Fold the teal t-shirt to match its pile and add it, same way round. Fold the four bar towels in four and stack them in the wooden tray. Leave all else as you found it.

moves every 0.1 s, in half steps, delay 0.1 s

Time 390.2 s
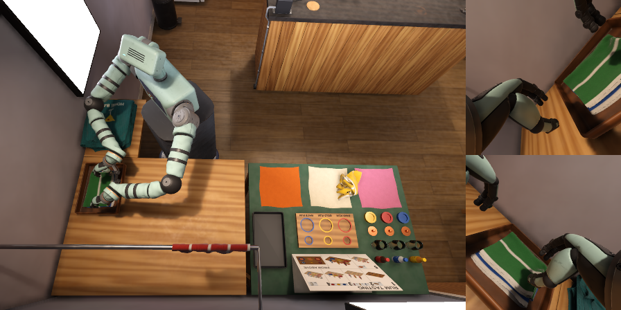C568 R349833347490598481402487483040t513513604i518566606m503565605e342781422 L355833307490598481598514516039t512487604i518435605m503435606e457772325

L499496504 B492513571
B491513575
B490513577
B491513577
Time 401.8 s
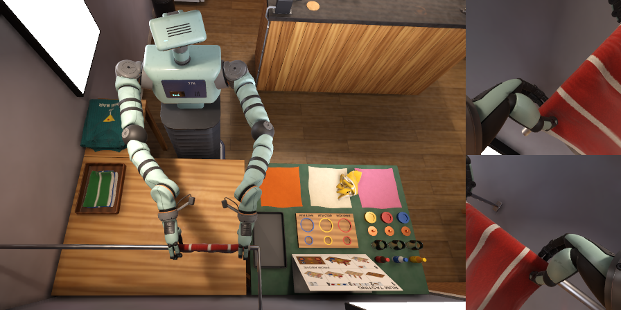C568 R467729254520583448499447415031t512518604i518561605m504562606e417722357 L519729254499588453501547588032t513483604i518439605m503439605e541720364

R497496508
L498496506
R497496508
hold
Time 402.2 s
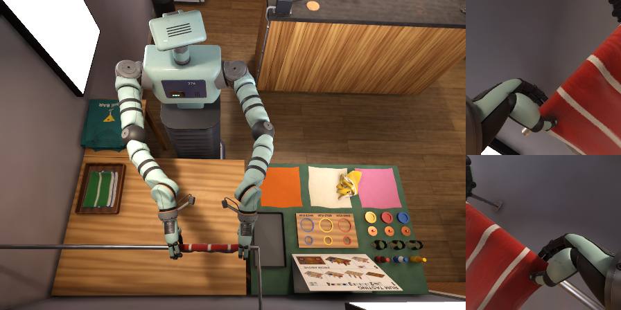C568 R467729255520583448499447415031t512518604i518561605m504562606e416722357 L519729254499588453501547588032t513483604i518439605m503439605e541720364

hold
hold
hold
hold
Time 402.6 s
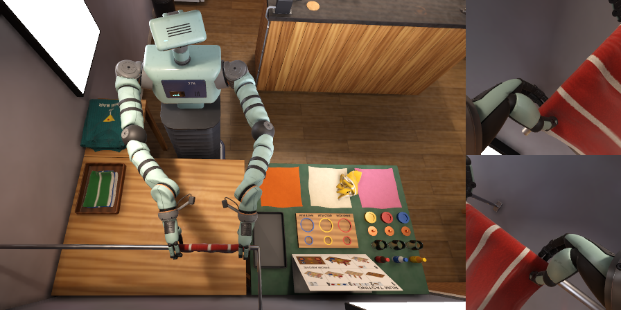C568 R467728255520583448499447415031t512518604i518561605m504562606e416722357 L519729254499588453501547588032t513483604i518439605m503439605e541720364

hold
hold
Rt500503500i500498500m500496499 Lt500497500i500503500m500503500
Rt500505500i500496500m500494499 Lt500496500i500504500m500504500
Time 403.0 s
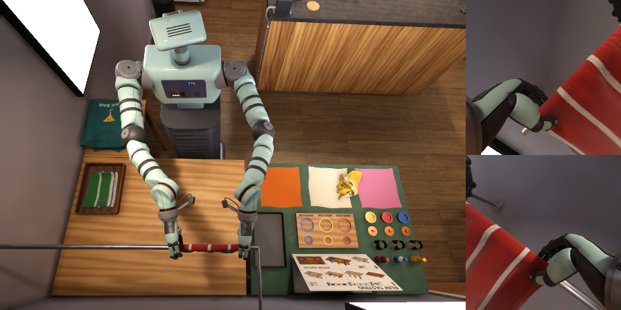C568 R467728255520583448499447415030t512518604i518560605m504561606e416722357 L519729254499588453501547588030t513482604i518439605m503440605e541720364

Lt500496500i500504500m500504500
Rt500504500i500496500m500495500 Lt500496500i500504500m500504500
Rt500504500i500496500 Li500504500m500504500
Ri500499500m500500501 Lt500497500
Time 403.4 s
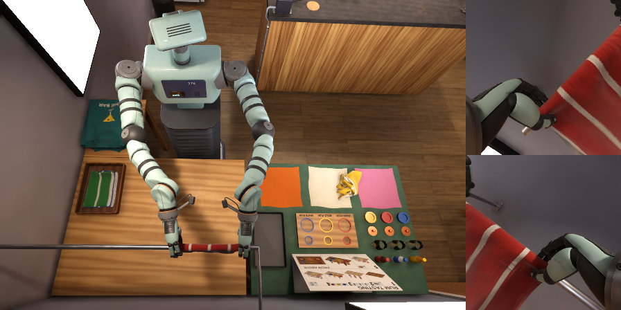C568 R467729255520583448499447415020t512522605i518556605m504555605e416722357 L519729254499588453501547588022t513478604i518444605m503444605e541720364

Rt501509498i500496499m500498499 Lt500499500i500501500m501500500
Rt500503499i500499500m500499500 Lt500493498i500504499m500502499
Rt501509498i500496499m500497499 Lt500499500i499500500m500500501
Rt501500500i500500501m500500501 Lt500494499i500503500m500502500
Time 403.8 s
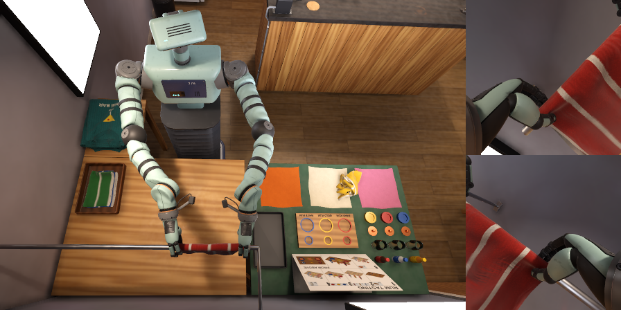C568 R467729255520583448499447415017t512524604i518553605m504553605e416723357 L519729254499588453501547588017t513477604i518448605m504447605e541720364

Rt501506499i500499500m500499500 Lt501488497i500506498m500504499
Rt500501500i500502501m500501501 Lt500499500i500499500m500501500
Rt500502500m500501500 Lt500499500i500497501m500498500
Ri500501500m500499500 Lt500501501m500499501
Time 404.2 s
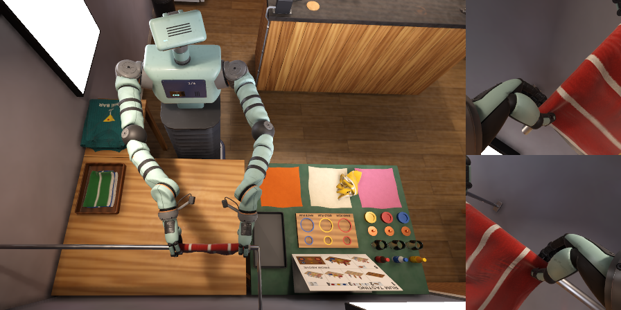C568 R467729255520583448499447415017t512523605i518553605m504553605e416723357 L519729254499588453501547588015t513476604i518449604m504449605e541721364

Rt500507500i500495500m500495500 Li500503500m500504500
Li500505500
Rt500504499i500495500m500495500 Lt500499499m500505500
Rt501503499i500494500m500494500 Li500504500m500505500
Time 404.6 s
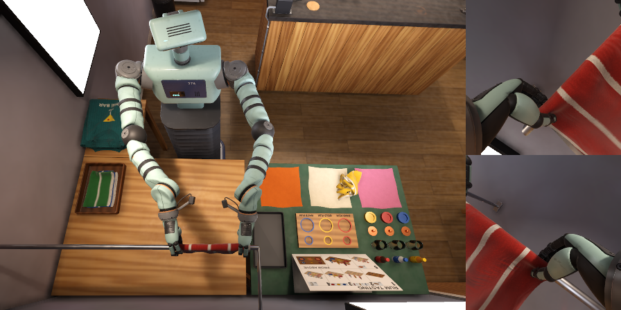C568 R467729255520583448499447415013t512524606i518549606m504549606e416723357 L519729254499588453501547588014t513478605i518451605m504451605e541720364

Ri500494500m500494500 Li500505500m500505500
Ri500493499m500494499 Li500505500m500505500
Rm500493499 Lt500499500i500505500m500506500
Rt500507498m500497498 Li500506499m500506499
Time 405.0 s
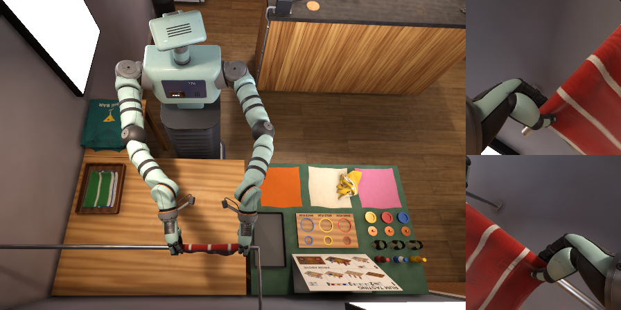C568 R467728255520583448499447415012t512522606i518547607m503545607e416722357 L519729254499588453501547588011t513478604i518454606m504456606e541720364

Rt501514497i499490497m500495497 Lm500506499
Rt501520495i498486495m501493496 Lt500490498i499508497m500504497
Rt502523493i498484494m501492496 Lt501484496i498512495m501506496
Lt502479494i498515494m501507495
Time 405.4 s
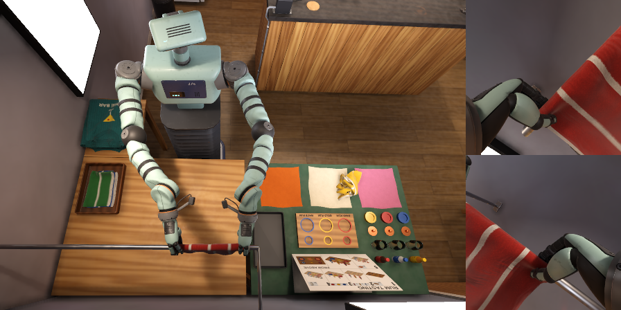C568 R467729255520583448499447415010t512522605i518547607m503544606e416722357 L519729254499588453501547588010t513478605i518455606m503458606e541720364

hold
Lm500507496
hold
hold
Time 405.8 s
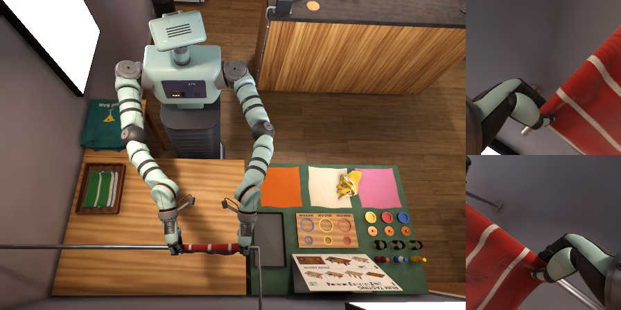C568 R467729254520583448498447415010t513523605i519547607m504544606e416722357 L519729254499588453501547588008t512477605i514455606m504458606e541720364

hold
L499496509
R497496510 L499494509
R496494512 L499492509
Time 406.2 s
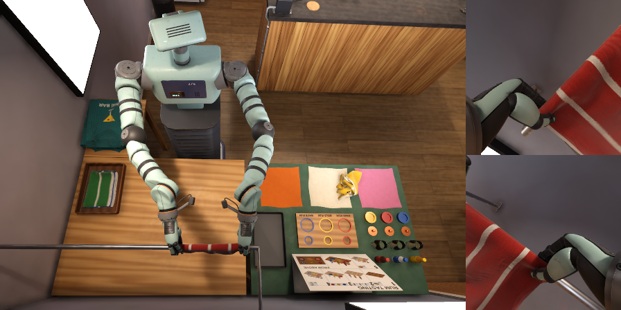C568 R467729255520583448498447415010t513523605i519547607m504544606e416722357 L518729254499588453501547588008t512477605i514455606m503458606e541720364

R496492512 L499492512
R495490514 L498490513
L498488513m501508496
R494488515 L500486514
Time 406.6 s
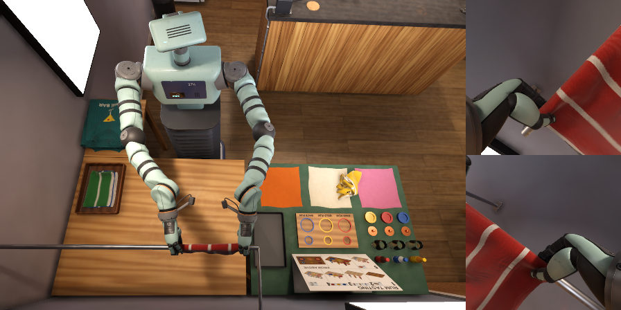C568 R467728254520583448498447415010t513522605i519547607m504544606e415723357 L519729254499588453501547588009t512478605i514455606m504458606e542720364

R496486517 L498484516i502515494
R494484518
L497482518
R493482520 L497480518
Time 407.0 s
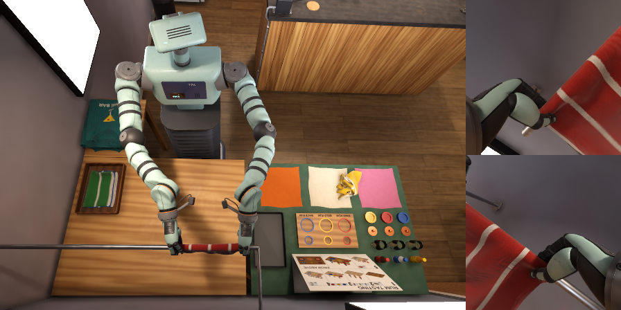C568 R467728254520583448498447415010t513522605i519546607m504544606e414724357 L519728254499588453501547588009t513478605i514456606m505458606e542720365

R492480521 L498478520
R492478521 L498476520
R493476524 L497476522
R493476524 L497474522
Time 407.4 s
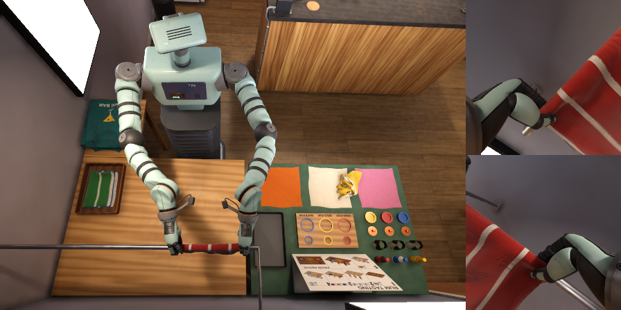C568 R467728254520583448499447415011t513522606i519546607m504544606e413724357 L519728254499589454501546589009t513478605i514456606m505459606e543720365

R493474524 L495472524
R491474526 L497470525
R493472527 L497470525
R492472529e504482501 L496468527
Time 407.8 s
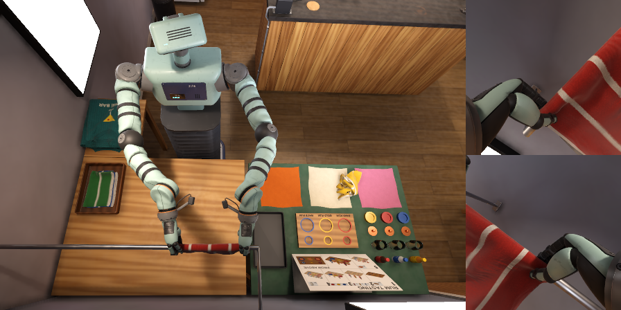C568 R466728255520583448498447415012t513521606i519546607m503545607e412724356 L519728254499589454502546589010t514479605i514456606m505458606e544720365

R492472529
Rt502526492m500490495 L494468525
R493476527 L494470525i502515494
Ri497484494m501489495 L494472525t501477493
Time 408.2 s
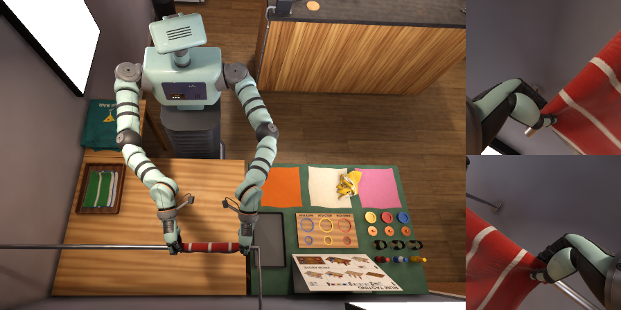C568 R466727255520583448498447415014t512519606i519546607m502546607e411723356 L519727254499589453501547589012t513481605i514455606m505456607e544720365

hold
hold
hold
Rt501517494
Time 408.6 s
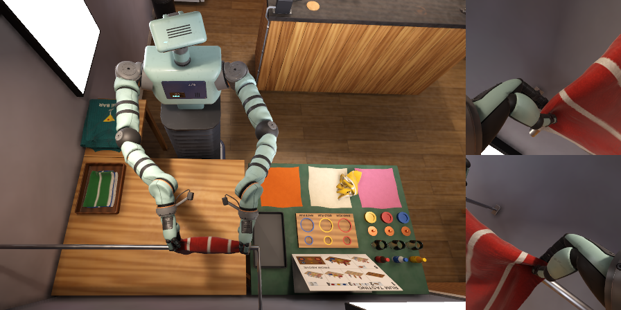C568 R466723258520583447499446416000t513528605i515540604m503542606e411723356 L519723257499588452501548588002t513473604i517459605m505457606e544719365

R498506496t501518494 Lt501486495
hold
hold
hold
